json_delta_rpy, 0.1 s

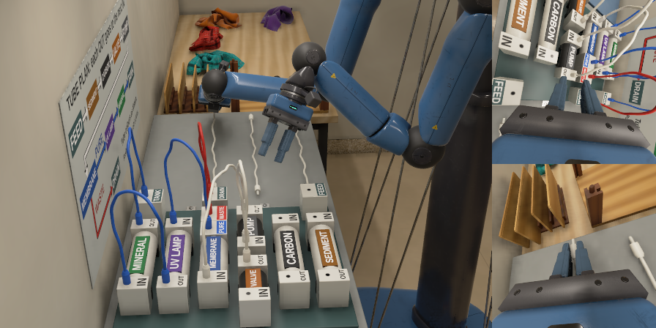R 398 -548 51, -23 -75 -63, -91 40 -14, 13. L 475 76 195, 54 30 -79, 84 -28 47, 29. Base. Camera 961 1218 848, -31 -82 -48, -93 36 -3

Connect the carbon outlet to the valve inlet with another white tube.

{"right": {"position": {"x": 0.0, "y": 0.6, "z": 3.7}, "rotation": {"roll": 1.8, "pitch": -3.0, "yaw": -1.2}, "grip": 0.00}}
